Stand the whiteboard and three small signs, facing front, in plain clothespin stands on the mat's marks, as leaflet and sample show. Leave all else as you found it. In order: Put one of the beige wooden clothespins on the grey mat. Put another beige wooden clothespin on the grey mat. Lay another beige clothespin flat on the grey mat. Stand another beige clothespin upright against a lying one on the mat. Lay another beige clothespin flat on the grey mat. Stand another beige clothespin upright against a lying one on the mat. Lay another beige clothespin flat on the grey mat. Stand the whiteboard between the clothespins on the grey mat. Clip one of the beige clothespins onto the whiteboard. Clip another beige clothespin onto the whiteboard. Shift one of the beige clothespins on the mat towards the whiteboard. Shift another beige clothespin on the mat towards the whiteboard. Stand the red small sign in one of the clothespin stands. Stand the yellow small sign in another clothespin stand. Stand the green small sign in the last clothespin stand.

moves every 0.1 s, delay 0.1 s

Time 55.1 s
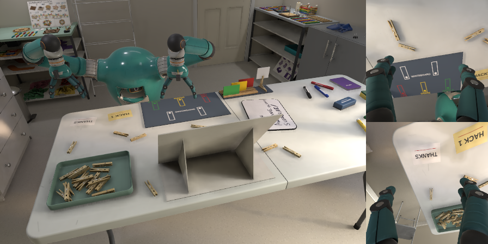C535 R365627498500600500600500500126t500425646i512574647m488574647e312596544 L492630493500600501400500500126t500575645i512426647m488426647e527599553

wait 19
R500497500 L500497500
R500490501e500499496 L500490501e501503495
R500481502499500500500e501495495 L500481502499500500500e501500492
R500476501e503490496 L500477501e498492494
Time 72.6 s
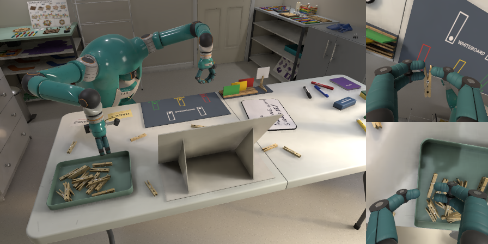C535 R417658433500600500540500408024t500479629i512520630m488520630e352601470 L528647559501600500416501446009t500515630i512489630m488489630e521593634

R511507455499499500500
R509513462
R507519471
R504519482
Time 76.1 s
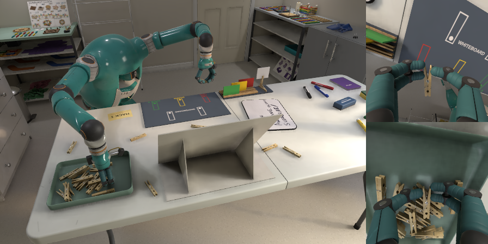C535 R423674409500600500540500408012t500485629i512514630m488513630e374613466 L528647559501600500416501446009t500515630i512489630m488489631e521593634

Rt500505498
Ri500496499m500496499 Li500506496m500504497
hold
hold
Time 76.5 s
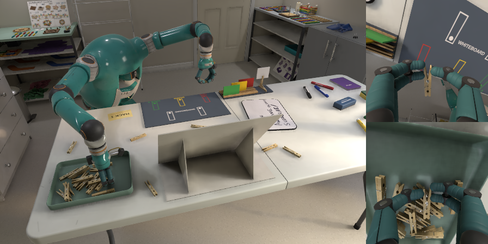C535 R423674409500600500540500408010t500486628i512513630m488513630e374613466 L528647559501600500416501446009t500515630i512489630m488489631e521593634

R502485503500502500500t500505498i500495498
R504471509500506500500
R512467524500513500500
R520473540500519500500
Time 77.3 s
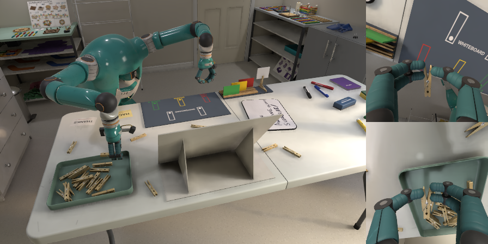C535 R434659431500600499507499400009t500486629i512513630m488512630e368604467 L528647559501600500416501446009t500515630i512489630m488489630e521592634

R529499556501523500500
R527500555501523499500
R527500555501523499500
R528500555500523500500e523498501
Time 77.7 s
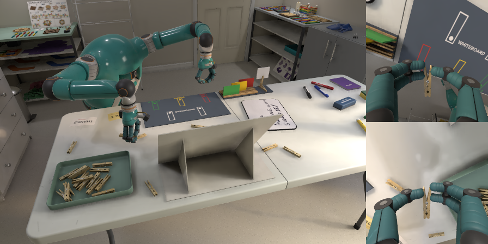C535 R447658458500600500469500405009t500486629i512513630m488512630e374604467 L528647559501600500416501446009t500515630i512489630m488489630e521593634

R528501555500522500500
R528500555501522500500
R528500556501523500500
R527500554501523500500
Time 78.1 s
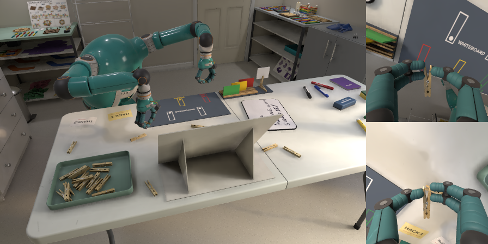C535 R459658483500600500439499420009t500486629i512513630m488512630e388605469 L528647559501600500416501446009t500515630i512489630m488489630e521592634

R524500549500521499500
R521500543500518499500e532497510
R515500531501513500500m500495498
R510500519501508500500
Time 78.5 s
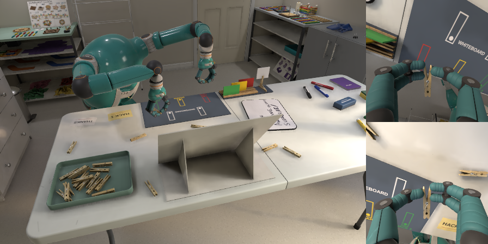C535 R469658503500600499419500441009t500486629i512513630m488512630e402604473 L528647559501600500416501446009t500515630i512489630m488489630e521592634

R505501509
hold
hold
hold
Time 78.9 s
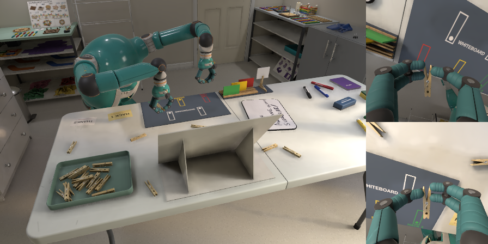C535 R471659507500600500416500445009t500486629i512513630m488512630e404604473 L528647559501600500416501446009t500515630i512489630m488489630e521592634

R500500500500501500500 B501502496
B504506483
R500500500500500500500 B507511466
B511517451
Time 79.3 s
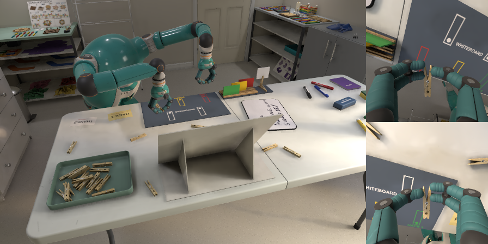C535 R468659504500600500413500450009t500486629i512513630m488512630e399604474 L528647553501600500413501450009t500515630i512489630m488489630e524592628

R501500500 B514520441
B515522436
B515522436
B513520441
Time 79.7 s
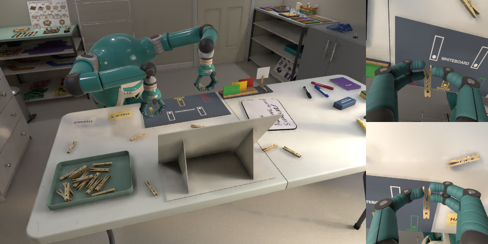C535 R459659495500600500406500465009t500486629i512513630m488512630e388604476 L526647534501600500406501465009t500515630i512489630m488489630e533592611

B510516452
B507511467
B504505485
hold
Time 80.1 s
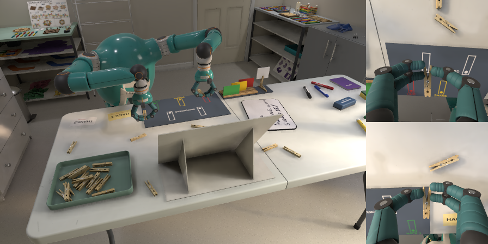C535 R451659489500600500403500477009t500486629i512513630m488512630e376604480 L522647519501600500403501477009t500515630i512489630m488489630e540592591

hold
hold
hold
hold
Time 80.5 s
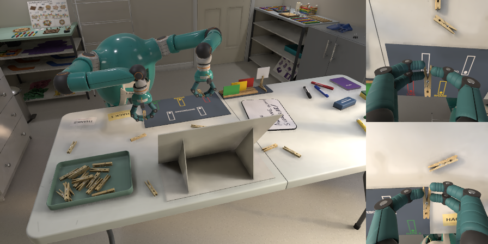C535 R451659489500600500403500477009t500486629i512513630m488512630e376604480 L522647519501600500403501477009t500515630i512489630m488489630e540592591

R512500508 L500508500
R525500517 L501516500
R536500524 L502524501
R543501528 L502529501
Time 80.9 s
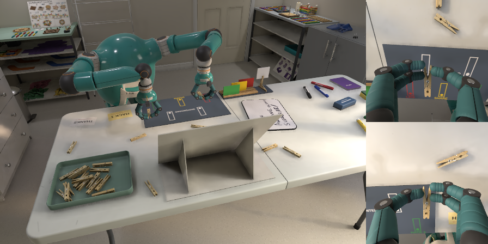C535 R460659495500600500403500477009t500486629i512513630m488512630e387605481 L523653519501600500403501477009t500515630i512489630m488489630e541595591

R546505530 L501531500500500501500
R544511530t500504499m500495497 L501530500
R535519524 L501528500
R525526517 L500524501
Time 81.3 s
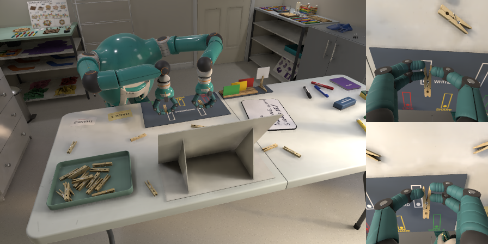C535 R478663507499600500403499477009t500486630i512513630m488512630e406608487 L523666519500600500403500477009t500515630i512489630m488489630e542601591

R513525508 L500517500
R505519503 L500511499
R501510500 L500505500
R500503500
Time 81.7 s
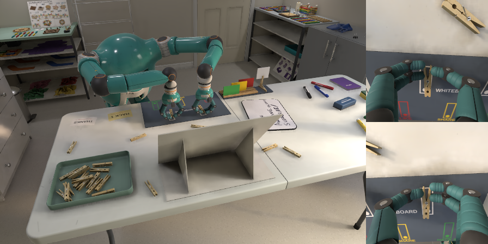C535 R482672510500600500403500477009t500486630i512513630m488512630e410612489 L523672519500600500403500477009t500515630i512489630m488489630e543603591

hold
L500500500
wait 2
R500501500500499500500 L500501499
R500502498500497500500 L501502498500502500500
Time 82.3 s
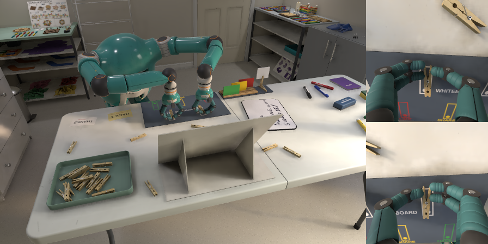C535 R482672510500600500403500476009t500486630i512513630m488512630e410612488 L523672519500600500403500477009t500515630i512489630m488489630e543604591

R500504497500496500500 L502504497500503500500
R499504497500495500500 L502504497500504500500
R499505498500496500500 L501504498
R500505499 L501505499
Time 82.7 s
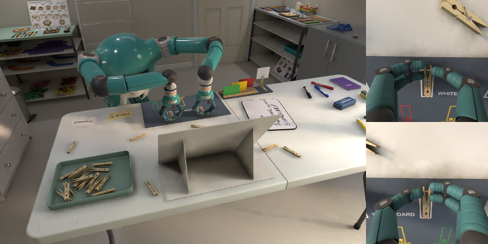C535 R481673508500600500405500470009t500486630i512513630m488512630e409613488 L524673518500600500402500482009t500515630i512489630m488489630e542605590

R500505500 L500506500e500498501
R500505500 L500506501
R500506500e500499500 L500504500
R500506500 L500505500
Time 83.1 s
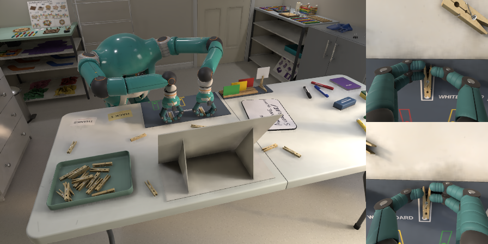C535 R482676508500600500405500470009t500486629i512513630m488512630e409614488 L524676518500600500402500482009t500515629i512489630m488489630e542605590

R500499500 L500500500
hold
R500500500
hold
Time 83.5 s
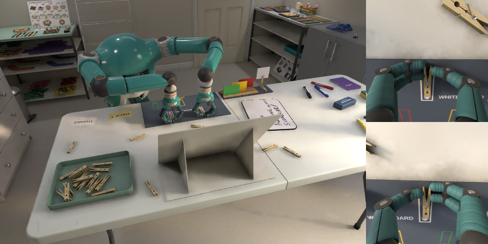C535 R482676508500600500405500470009t500486630i512513630m488512630e409613488 L524676518500600500402500482009t500515629i512489630m488489630e542605590

hold
Rt500505497m500496498
Rt500504498i500497498m500497499 Lt500497499i500504498m500503499
Rt500501500i500499500m500499500 Lt500499500i500501500m500501500
Rt500499500i500501500m500501500 Lt500501500i500499500m500499500
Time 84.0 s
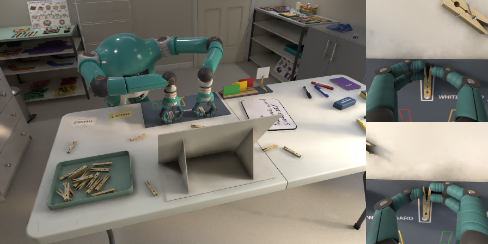C535 R481676508500600500405500470010t500486630i512513630m488512630e409614488 L524676518500600500402500482010t500515629i512488630m488489630e542605590

Rt500497500i500502500m500502500 Lt500502500i500498500m500498500
Rt500496500i500504500m500503500 Lt500504500i500496500m500497500
Rt500495500i500505500m500505500 Lt500505500i500495499m500495499
Rt500496500i500505500m500506500 Lt500506501i500494500m500493500
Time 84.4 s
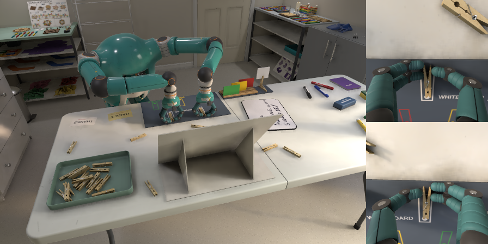C535 R481676508500600500405500470017t500481630i512517631m488515630e409614488 L524676518500600500402500482017t500519629i512485630m488485630e542605590

Rt500497500 Lt500506500
hold
hold
Lt500499500
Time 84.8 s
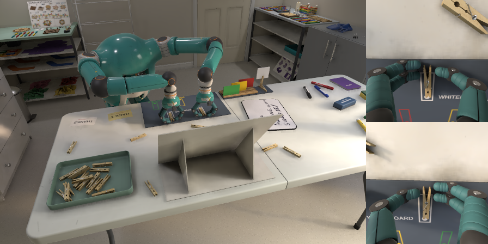C535 R481676508500600500405500470024t500479630i512520631m488520630e409614488 L524676518500600500402500482026t500524629i512481630m488480630e542605590

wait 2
R492489496 L496491498t500499500
R481480491 L490483495500498500500
R465483484500502500500 L478483489500489500500t500499500
R451492478501504500500 L468489484500478500500
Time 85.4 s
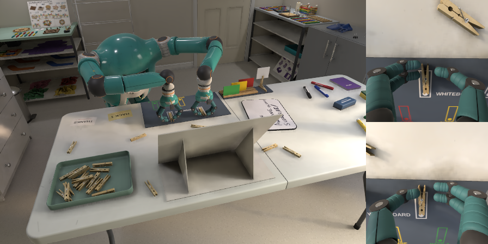C535 R476670506500600500405500470024t500479630i512520631m488520630e401610484 L521671517500600500402500478025t500522629i512481630m488480630e540603587

R445497474501505500500 L463495481500472500500
R444499474500505500500 L462498481500470501500
R445499475500505501500 L462499482500470501500e481495473
R445499474500505501500 L462499482500470500500
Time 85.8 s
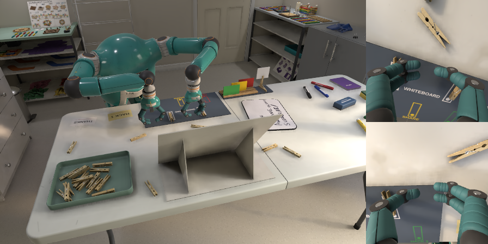C535 R455669496501600500403501476024t500479630i512520631m488520630e382610480 L507669510500600500416500446024t500522629i512481630m488480630e535602578

R445499474500505500500 L462499481500470500500
R445500475500505500500 L462499481500470501500
R444500474501505501500 L462499481500470501500
R445499474501505501500 L462499481500470500500
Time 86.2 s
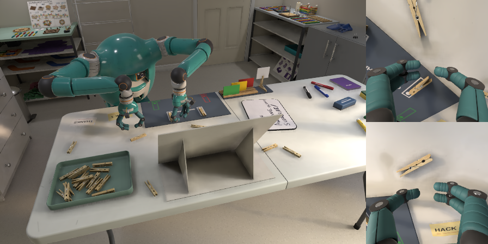C535 R428669483501600500401501485024t500479630i512520631m488520630e350607482 L488668500500600500453500412024t500522629i512481630m488480630e522601564

R445499475500505501500 L463499481500470500500
R445499475500505501500 L462499481499470500500
R445499474500505500500 L462499482499470500500
R445499474500504500500 L463499482500470500500
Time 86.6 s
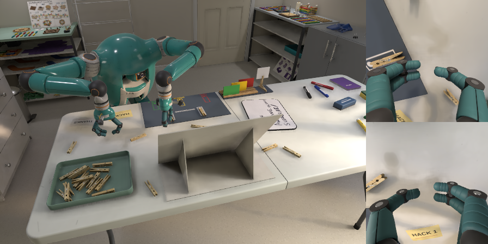C535 R407668473500600500400500492024t500479630i512520631m488520630e334603489 L474668493500600500491500400024t500522629i512481630m488480630e512601556

R445500474500504500500 L463499481500470500500
R446500475500505500500 L463500481500470500500
R451501477500505501500 L466503484500473501500
R458504481500504501500 L472505486499477501500
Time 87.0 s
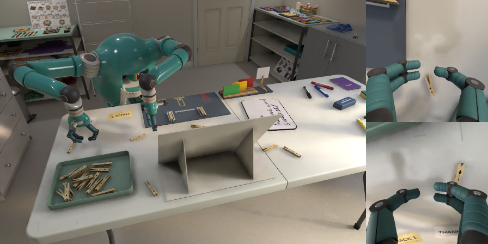C535 R380668461501600501400501499024t500479630i512520631m488520630e318597502 L456668484500600501540501409024t500522629i512481630m488480630e492602547

R472508487 L482507491499487500500
R484509493 L491508495
R494507497 L497506498500499500500
hold
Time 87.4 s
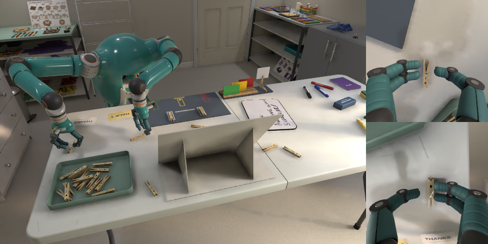C535 R370671456500600501400500502024t500479630i512520631m488520630e316596505 L449671480500600500555500416024t500522629i512481630m488480630e485605545

R500500500
hold
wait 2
R500501500500501500500 L500501500
R498502500 L500503500
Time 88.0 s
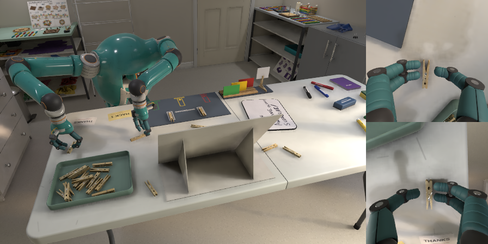C535 R369672456500600500400500502024t500479630i512520631m488520630e316596505 L449671480500600500555500417024t500522629i512481630m488480630e485605545

R497503500500501500500 L500504500
R497502499 L500505500
R497502499499501500500 L500505500500501500500
R496503500 L500504500
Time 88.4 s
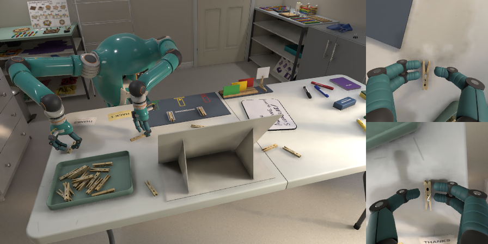C535 R368673455500600500400500504024t500479630i512520631m488520630e315596505 L449673480500600500555500416024t500522629i512481630m488480630e485606545

R497504500500501500500 L499504499
R499505500 L500505499
R500506500 L500506500
R501505500 L500506500
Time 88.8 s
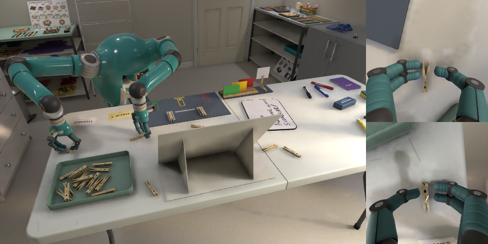C535 R367674455500600500400500505024t500479630i512520631m488520630e315596505 L449675480500600500554500416024t500522629i512481630m488480630e485607545

R501505500 L500506500
R500506500 L500505500
R500506500 L500505500
R500499500 L500500500
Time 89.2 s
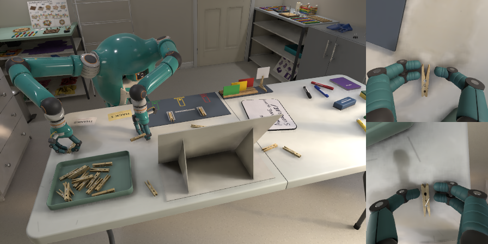C535 R368677455500600500400500505024t500479630i512520631m488520630e315596505 L449677480500600500554500416024t500522629i512481630m488480630e485608545

Li500499501
hold
hold
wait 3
R499502499
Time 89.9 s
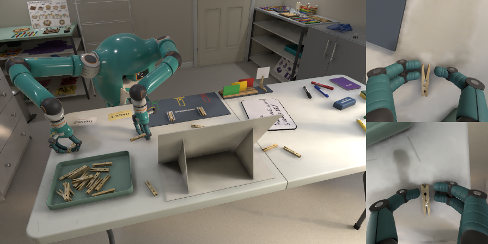C535 R368676455500600500400500505024t500479630i512520630m488520630e315596505 L449677480500600500554500416024t500522629i512480630m488480630e485608545

R499504499
R499505500
R500500500 Li500499501
hold
hold
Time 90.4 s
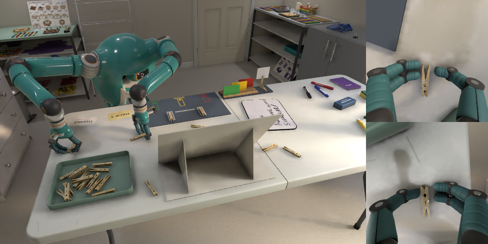C535 R367677455500600500400500505024t500479629i512520630m488520630e315596505 L449677480500600500554500416025t500522629i512480630m488480630e485608545

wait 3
Rt500504500i500498500m500498500 Lt500497500i500502500m500502500
Rt500506500i500495500m500495500 Lt500495500i500505500m500505500
hold
Rt500504500i500495500m500495500 Lt500496500i500505500m500505500
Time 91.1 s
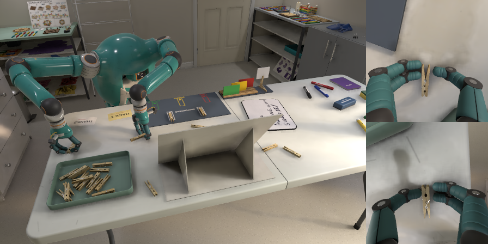C535 R367677455500600500400500505015t500484629i512516630m488516630e315596505 L449677480500600500554500416017t500518629i512484630m488483630e485608545

Ri500495500m500495500 Li500505500m500505500
Rt500502500i500495500m500495500 Lt500497500i500505500m500505500
Rt500498500i500499500m500500501 Lt500502500i500505500m500500501
Rt500501499i500499499m500499499 Lt500500499i500500499m500500499
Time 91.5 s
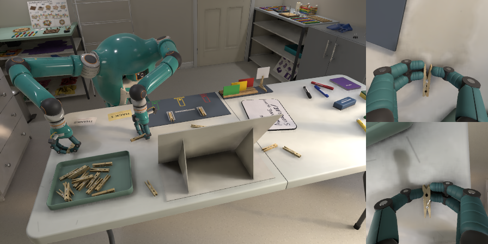C535 R367677455500600500400500505011t500484630i512513631m488513631e315596505 L449677480500600500554500416012t500516630i512488631m488487631e485608545

Rt500503497i500498498m500498498 Lt500497498i500501499m500502499
Rt500506497i500497498m500497498 Lt500494497i500502498m500504498
Rt500505497
Rt500505498i500496498m500496498 Lt500495498i500505498m500505498
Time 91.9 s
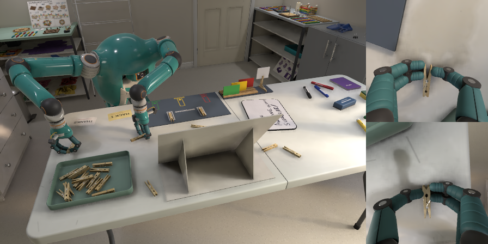C535 R367677455500600500400500505010t500486628i512513630m488512630e315596505 L449677480500600500554500416010t500515628i512488630m488488630e485608545

hold
hold
R500489501500501500500i500495498 L500492500t500495498
R500477501501504499500 L501484501500501500500
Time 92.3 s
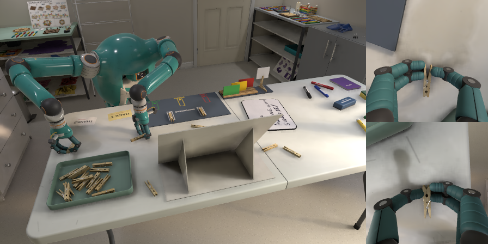C535 R367677455500600500400500505009t500486628i512513630m488512630e315596505 L449677480500600500554500416010t500515629i512488630m488488630e485608545

R499467500503517496500 L504478503500505500500
R499461499506531493500 L507475505500511500500
R499457499509537492500 L509474507500514500500
R500458500511537492500 L511474508500515500500
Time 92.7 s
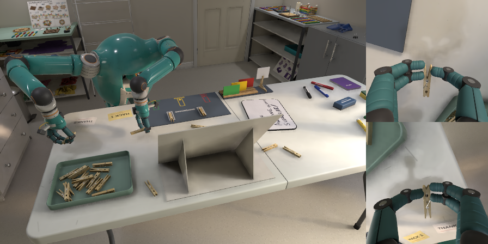C535 R367659455510599506410506543009t500486628i512512630m488512630e313593509 L451665482500600500542500409010t500515629i512488630m488488630e489601546

R505460503513537492500 L514476510500516500500
R511464508515537492500 L515477511500516500500
R520474514518536493500 L515479512500516500500
R528484519520535493500 L517480513501516500500
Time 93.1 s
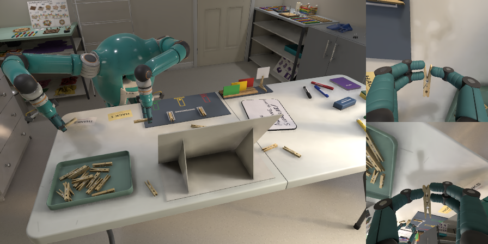C535 R371645458525595516441502581009t500486628i512512630m488512630e313592510 L457656486500600500523500403010t500515629i512488630m488488630e495597549

R532494522523534494500 L518482513501516500500
R533500524525533494500 L519485514500516500500
R534503524527532495500 L521489516500516500500
R533502524529531496500 L522492517500516500500
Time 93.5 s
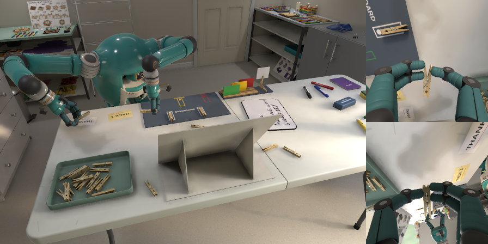C535 R387642469547582531492468595009t500486628i512512630m488512630e313592510 L466649493500600500495500400010t500515629i512488630m488488630e507592556

R533502524531529496500 L523495517500516500500
R533503523532527497500 L523497517501516499500
R534503523535525499500 L524499517501516499500
R533503523536523500500 L523500517500516500500
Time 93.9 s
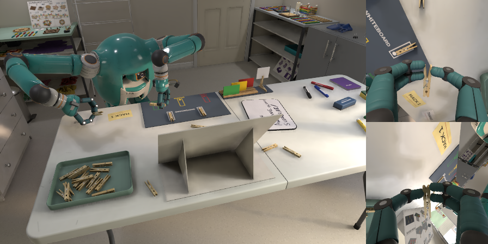C535 R402643480566562544525428564009t500486628i512512630m488512630e314593508 L476647501500600500471500404010t500515629i512488630m488488630e518591563

R533503524537521501500 L523500517500516500500
R534502525538519502500 L523500517500516500500
R534502524537516503500 L523501517501515500500
R534503524538514505500 L524500517501516500500e518499520
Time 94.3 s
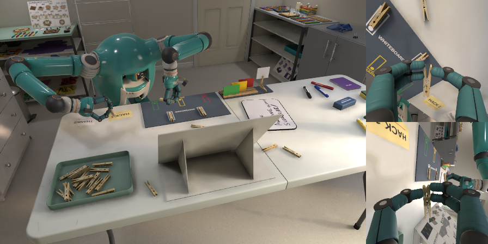C535 R418643491578537551540408507009t500486628i512512630m488512630e316597504 L486647508500600500449500414010t500515629i512488630m488488630e527592571

R534502524538511506500 L524499517500516500500
R534502524539509507500e515515483 L523500518500516500500
R534503524539508508500e515517483 L523501518501516499500
R534501524537506509500e518517483 L523500517501515499500
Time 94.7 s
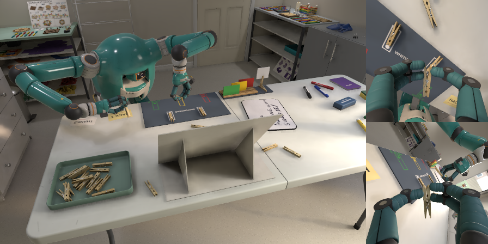C535 R433643502583515554546427450009t500486628i512512630m488512630e322604497 L496647516500600500429500429010t500515629i512488630m488488630e534593580

R530502522533504509500e518519484 L521499515500514500500
R526501519528502508500e517516487 L518500514500512500500
R519502513521501506500 L513500510500509500500
R512501508514501504500 L508500506501506500500
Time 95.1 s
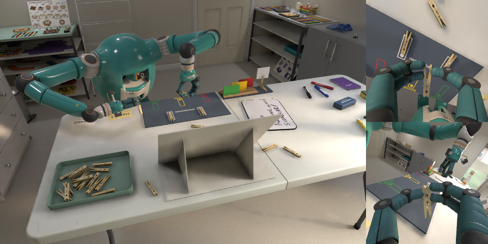C535 R443644509584503555551458425009t500486628i512512630m488512630e327610492 L504647522500600500419500442010t500515629i512488630m488488630e538593587

R506500504 L504500502
L501500501
R500499500500500500500
hold
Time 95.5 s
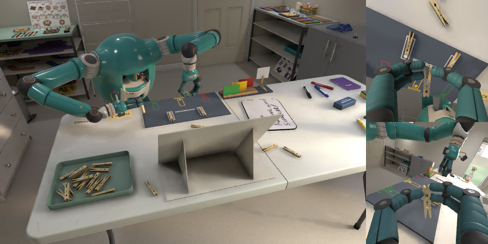C535 R446644511584500554551466421009t500486628i512512630m488512630e330612490 L505647523500600501416500445010t500515629i512488630m488488630e539594589

L500500500499500500500
hold
hold
hold
